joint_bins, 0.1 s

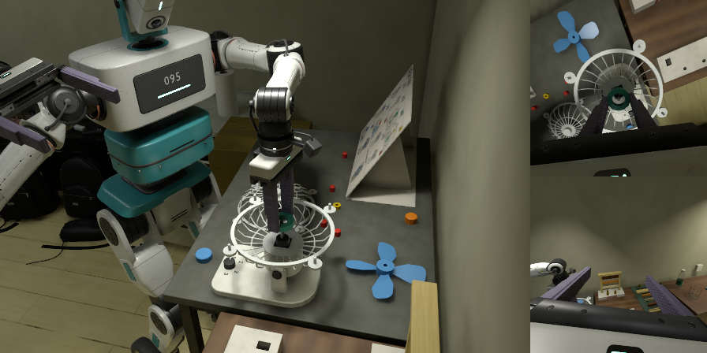R joints 30 60 40 137 -101 89 31, 414 -350 501, 96 22 -15, 20 -97 -14, 128. L joints 98 -6 -90 51 -84 94 69, 536 -51 185, 1 0 -100, 21 -98 0, 49. Torso joints 354. Base. Camera 1047 -591 773, -60 59 -54, 73 68 -6

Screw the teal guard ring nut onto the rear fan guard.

128 128 128 128 128 128 128 255 126 128 127 129 127 125 128 78 128 128 128 128
